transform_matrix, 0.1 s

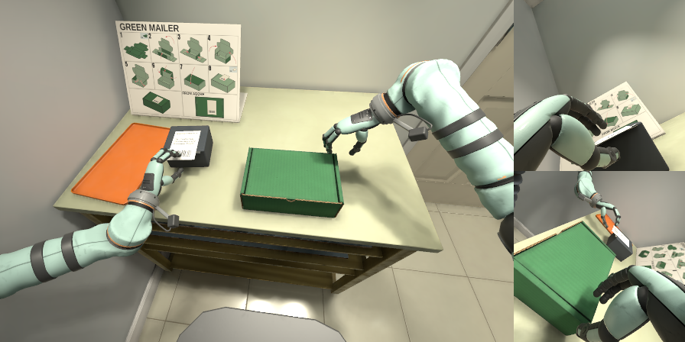R 542 -146 939, 0 -1 -100, 8 100 -1, 40, tips 13 13 104, 18 65 105, 3 65 105. L 490 268 899, 83 -24 -50, -55 -19 -81, 28, tips 13 -19 105, 17 -60 105, 3 -60 105. Base. Head 7 43. Camera 157 11 1328, 61 9 -79, 12 -99 -2
right matrix: -0.997 0.083 -0.004 0.542 0.083 0.997 -0.006 -0.146 0.004 -0.006 -1.000 0.939; gripper: 0.040; thumb: 0.013 0.013 0.104; index: 0.018 0.065 0.105; middle: 0.003 0.065 0.105
left matrix: -0.099 -0.549 0.830 0.490 -0.951 -0.192 -0.241 0.268 0.292 -0.813 -0.504 0.899; gripper: 0.028; thumb: 0.013 -0.019 0.105; index: 0.017 -0.060 0.105; middle: 0.003 -0.060 0.105
base: 0.000 0.000 0.000
head: 0.120 0.751

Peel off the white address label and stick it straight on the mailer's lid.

right index: 0.018 0.066 0.105; middle: 0.003 0.066 0.105
left matrix: -0.098 -0.550 0.829 0.503 -0.951 -0.192 -0.241 0.270 0.292 -0.813 -0.505 0.899; gripper: 0.029; thumb: 0.013 -0.018 0.105
